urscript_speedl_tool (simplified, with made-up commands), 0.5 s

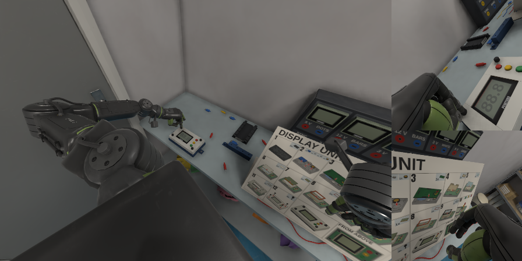R 367 395 69, 0 100 1, 100 0 -7, 19, tips 15 30 124, 24 64 125, 6 64 125, -10 41 66, -22 39 59. L -85 540 512, 25 96 9, -90 27 -34, 0, tips 21 -44 81, 17 -48 124, 6 -44 74, -10 -40 66, -23 -39 59. Base. Head 53 49. Camera 597, 0 75 66, 100 0 0

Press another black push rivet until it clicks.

right: speedl(in_tool([0.001, -0.001, 0.000, 0.00, 0.00, 0.00]), a=5)
right: rq_move(206)
right: set_thumb([0.000, 0.000, 0.000])
right: set_index([0.000, 0.000, 0.000])
right: set_middle([0.000, 0.000, 0.000])
right: set_ring([0.000, 0.000, 0.000])
right: set_little([0.000, 0.000, 0.000])
left: speedl(in_tool([0.000, -0.009, -0.014, 0.00, 0.00, 0.00]), a=5)
left: rq_move(255)
left: set_thumb([0.000, 0.000, 0.000])
left: set_index([0.000, 0.000, 0.000])
left: set_middle([0.000, 0.000, 0.000])
left: set_ring([0.000, 0.000, 0.000])
left: set_little([0.000, 0.000, 0.000])
set_base([0.000, 0.000, 0.000])
set_head([0.00, 0.00])
